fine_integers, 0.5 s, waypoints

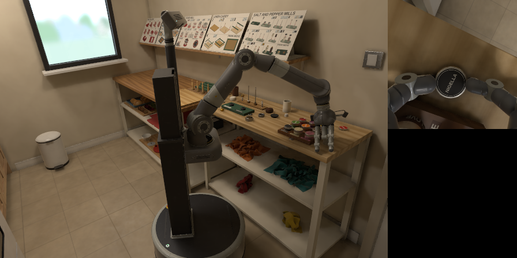R 704 -121 10, 17 -21 -96, -61 -79 7, 38, tips 0 -34 158, 30 120 161, 0 28 160, -30 120 161. Base. Camera 3 -1243 675, 2 91 -42, 100 -5 -8
70359,-12140,1045,28189,-9436,3470,3836,0,-3385,15804,3034,12015,16080,0,2781,15998,-3035,12026,16070,0,0,0

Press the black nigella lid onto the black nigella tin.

69920,-11648,4102,28299,-9202,3423,2324,0,-2419,15452,3034,10679,17007,0,1230,15388,-3034,10690,16997,2,1,3
